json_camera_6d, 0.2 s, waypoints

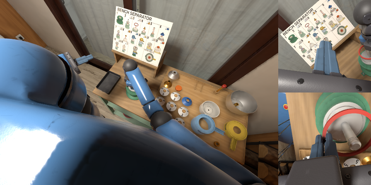R -43 -38 783, 2 45 89, 21 -88 43, 7. L -235 -166 528, 71 -51 49, 39 86 33, 0. Base. Camera 852, 0 -44 -90
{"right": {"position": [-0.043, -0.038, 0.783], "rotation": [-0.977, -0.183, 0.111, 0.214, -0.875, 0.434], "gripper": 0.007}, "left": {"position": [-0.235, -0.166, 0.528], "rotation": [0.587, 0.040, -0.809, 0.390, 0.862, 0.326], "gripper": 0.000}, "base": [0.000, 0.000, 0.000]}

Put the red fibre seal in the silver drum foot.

{"right": {"position": [-0.043, -0.025, 0.810], "rotation": [-0.977, -0.185, 0.109, 0.214, -0.876, 0.432], "gripper": 0.000}, "left": {"position": [-0.235, -0.166, 0.527], "rotation": [0.587, 0.040, -0.809, 0.390, 0.862, 0.325], "gripper": 0.000}, "base": [0.000, 0.000, 0.000]}
